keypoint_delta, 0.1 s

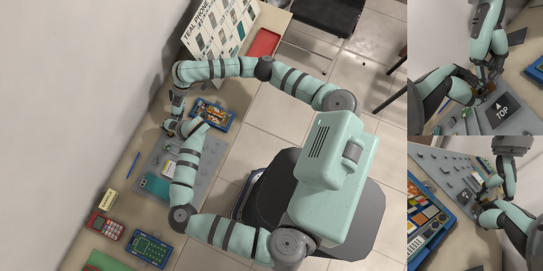R -98 1250 465, -2 100 -4, -41 -4 -91, 0, tips 26 68 77, 18 101 99, 4 34 54. L -121 1234 398, -7 100 0, 91 6 -40, 26, tips 12 -20 105, 20 -58 106, 6 -59 106. Base. Camera 1257, 0 96 29, 100 0 0

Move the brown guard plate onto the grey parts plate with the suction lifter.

R498509498505499508505500508t500500499i499488505m500500500 L495500495497499502505500499t500500500i500499500m499500499 B500500500
